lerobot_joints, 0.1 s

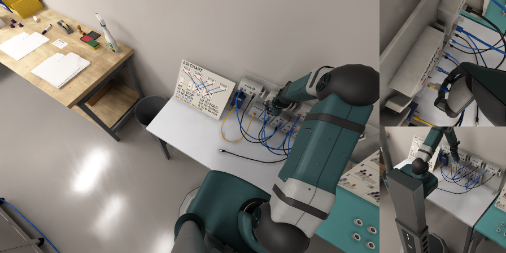R joints -7 52 97 19 114, 639 92 1075, 34 59 -73, -10 -75 -66, 1, tips 18 36 105, 18 59 106, 7 45 63. Torso joints 915. Base. Camera -6 204 1846, 38 22 -90, 50 -86 0
{"j1.pos": -6.6, "j2.pos": 51.7, "j3.pos": 96.6, "j4.pos": 19.2, "j5.pos": 113.8, "grip.pos": 1, "thumb_x.pos": 17.7, "thumb_y.pos": 35.6, "thumb_z.pos": 105.4, "index_x.pos": 18.3, "index_y.pos": 59.3, "index_z.pos": 106.3, "middle_x.pos": 6.6, "middle_y.pos": 44.5, "middle_z.pos": 63.3, "t1.pos": 915.3, "forward.pos": 0.0, "left.pos": 0.0, "turn_left.pos": 0.0}

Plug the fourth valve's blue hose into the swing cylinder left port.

{"j1.pos": -6.8, "j2.pos": 52.1, "j3.pos": 95.7, "j4.pos": 19.3, "j5.pos": 116.6, "grip.pos": 0, "thumb_x.pos": 19.3, "thumb_y.pos": 47.9, "thumb_z.pos": 98.3, "index_x.pos": 20.1, "index_y.pos": 48.0, "index_z.pos": 100.7, "middle_x.pos": 6.6, "middle_y.pos": 44.6, "middle_z.pos": 63.3, "t1.pos": 915.3, "forward.pos": 0.0, "left.pos": 0.0, "turn_left.pos": 0.0}
